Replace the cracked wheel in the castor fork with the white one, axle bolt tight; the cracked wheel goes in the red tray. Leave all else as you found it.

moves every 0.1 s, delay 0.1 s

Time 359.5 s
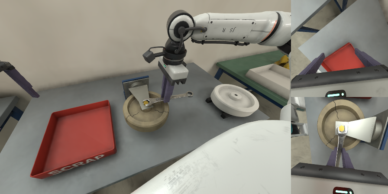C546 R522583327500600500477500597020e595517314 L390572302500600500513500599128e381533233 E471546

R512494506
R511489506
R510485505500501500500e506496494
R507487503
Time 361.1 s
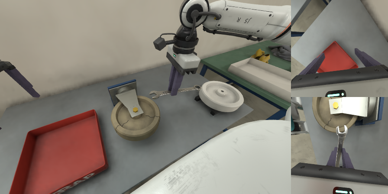C546 R527576330499600500478500598020e600517311 L390572302500600500513500599128e381533234 E471546

L499499498
hold
hold
hold
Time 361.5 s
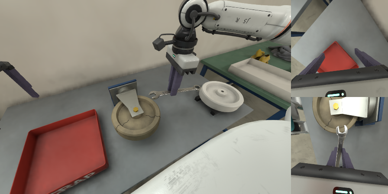C546 R527576330500600500478500598020e600517311 L390572302500600500513500599128e381533233 E471546

R500500505 L506500500500502500460
R500502512500499500500 L514500501500505500460e501495501
R500505521500498500500 L526500503500510500460e502489502
R500509531500497500500 L537500504500515500460e505485506
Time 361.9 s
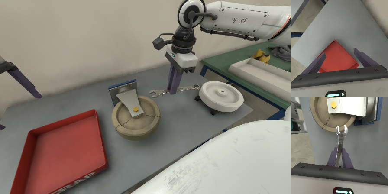C546 R527578335500600499477501597020e599517312 L396572303500600500522500598099e381531234 E471546

R500515540501497500500 L549500506500519500460e509479510
R500520546501496500500 L557501506500522500464e513479515
R501525549501496500500 L560501506500523499500e516485519
R501529547501496500500 L561501506500524499500e519494523
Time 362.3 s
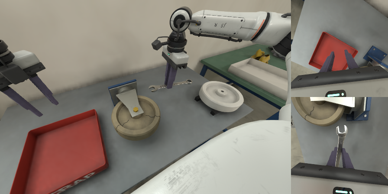C546 R527588357500600499471501596020e592519317 L423572306500600500555500583044e387522240 E471546

R500531544501496500500 L561500506500524499500
R500531540501497500500 L562501506500524499500
R500529534502497500500 L561501506500524499500
R499527527 L561501506500524500500
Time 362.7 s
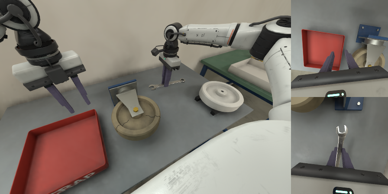C546 R528602373500600499466501594020e583524322 L450573308500600500582500557044e399521253 E471546

R499523518501498500500 L561501506500523500500
R500520511 L560501506500523499500
R500515506 L556504506501522499500
R499511502 L551506505501519499500
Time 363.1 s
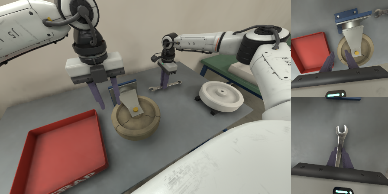C546 R528610378500600500465500594020e579528325 L476574311500600500597500526044e416521264 E471546

R499507500 L541507504500516500500
R500504500 L531507503500512500500
R500501500500500501500 L520507502501508499500
L510506501501504499500
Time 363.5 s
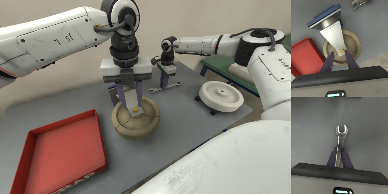C546 R528612378500600500465500594020e579529325 L488577312500600500599500510044e428522268 E471546

L504503501
R499500499 L501501500
L500500500500500500500
hold
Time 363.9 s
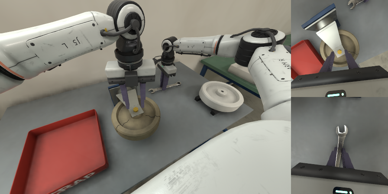C546 R527612377500600500465500594020e579529325 L489577312500600500600500510044e429523268 E471546

hold
hold
R500500500500500500528 L500502499500500500485
L500504499
L500507499
